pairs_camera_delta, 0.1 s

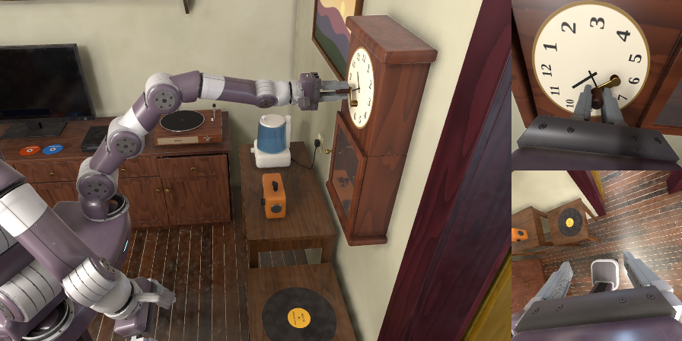R -183 311 784, 38 60 71, 7 74 -66, 94. L 246 -226 1096, 99 -6 9, -1 78 63, 21. Camera 1997, -1 -81 -58

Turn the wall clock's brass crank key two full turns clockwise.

R: position x=+0 y=+0 z=+0 | L: position x=+0 y=+0 z=-1 rotation rx=+0.5 ry=+0.0 rz=+0.2 grip=-10
